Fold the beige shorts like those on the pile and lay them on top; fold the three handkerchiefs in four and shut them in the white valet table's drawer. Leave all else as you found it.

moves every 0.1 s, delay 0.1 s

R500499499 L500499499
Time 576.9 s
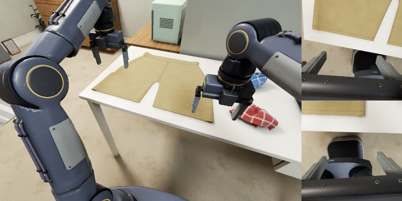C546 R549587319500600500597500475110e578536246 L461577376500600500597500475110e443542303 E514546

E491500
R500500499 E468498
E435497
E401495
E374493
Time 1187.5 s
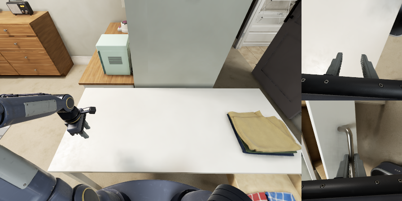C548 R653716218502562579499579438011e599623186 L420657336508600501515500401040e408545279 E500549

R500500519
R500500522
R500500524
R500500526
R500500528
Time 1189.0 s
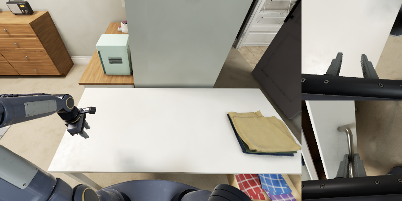C548 R653716252502562578499578438011e606619191 L420657336508600501515500401040e408545279 E500549

R500501530
R500501529
R500501528
R500501527
R500501527
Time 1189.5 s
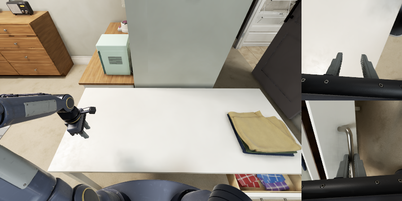C548 R654716267502562578499578438011e610620195 L420657336508600501515500401040e408545279 E500549

R500501525
R500501524
R500501522
R500501520
R500501518
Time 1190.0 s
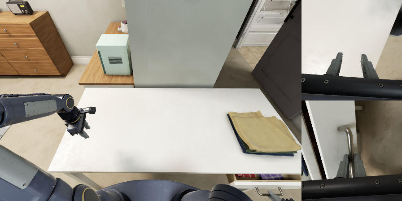C548 R654716279502562578499578438011e614621199 L420657336508600501515500401040e408545279 E500549

R500501517
R500501516
R500501513
R500501511
R500501509
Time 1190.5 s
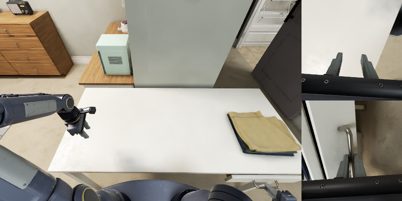C548 R654716286502562578499578438011e616622202 L420657336508600501515500401040e408545278 E500549

R500501507
hold
hold
hold
R500501502
R500501504
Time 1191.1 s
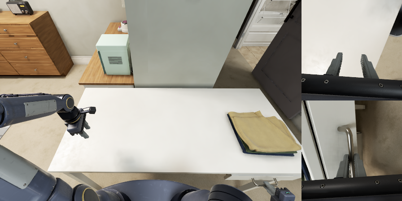C548 R654716289502562578499578438011e617622203 L420657336508600501515500401040e408545278 E500549

R500501505
R500501505
R500501505
R500501506
R500501506
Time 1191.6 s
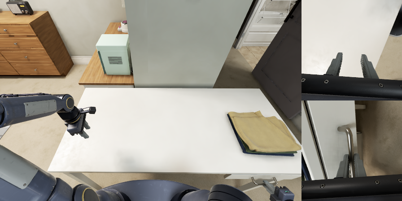C548 R654716290502562578499579438011e617622204 L420657336508600501515500401040e408545278 E500549

R500501506
R500501505
R500501505
R500501506
R500501507
R500501508
R500500500500500500500
